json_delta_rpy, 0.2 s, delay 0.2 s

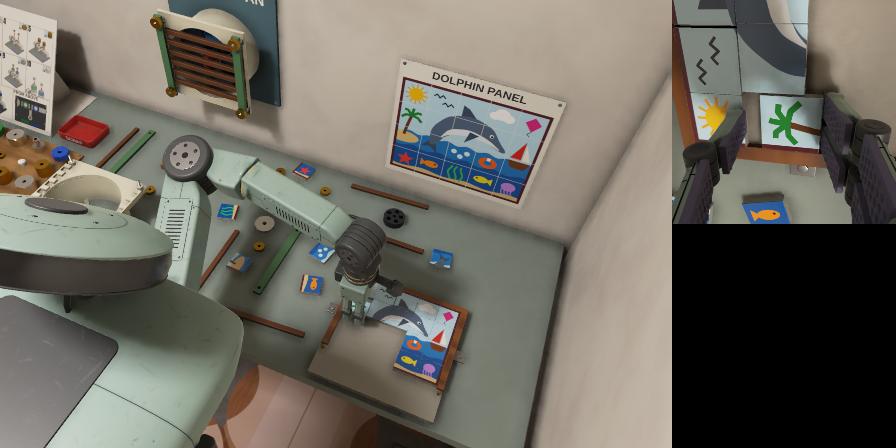R 539 -234 38, 16 0 -99, -99 0 -16, 54. Base. Camera -91 -403 1040, 61 23 -76, 39 -92 4

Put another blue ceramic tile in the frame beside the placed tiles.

{"arm": {"position": {"x": 2.0, "y": -0.7, "z": -0.1}}}
